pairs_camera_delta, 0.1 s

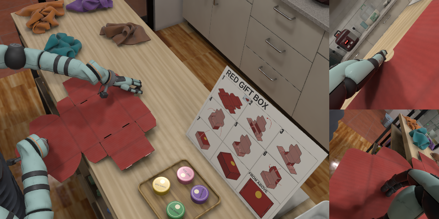R -422 168 1283, -1 67 74, -14 -73 67, 53, tips 12 6 104, 18 72 105, 4 72 105. L -140 -58 1465, 15 61 78, -89 42 -16, 0, tips 54 -80 67, 19 -68 88, 4 -71 93. Base. Camera 1897, 0 -68 -74

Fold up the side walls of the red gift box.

R: position x=+0 y=+0 z=+0 rotation rx=+0.0 ry=+0.1 rz=-0.1 grip=+1 thumb thumb_x=+0 thumb_y=+0 thumb_z=+0 index index_x=+0 index_y=+0 index_z=+1 middle middle_x=+0 middle_y=+0 middle_z=+0 | L: position x=-3 y=+1 z=-2 thumb thumb_x=+0 thumb_y=+0 thumb_z=+0 index index_x=+0 index_y=+0 index_z=+0 middle middle_x=+0 middle_y=+0 middle_z=+1 | base forward=+0 left=+0 turn_left=+0.0
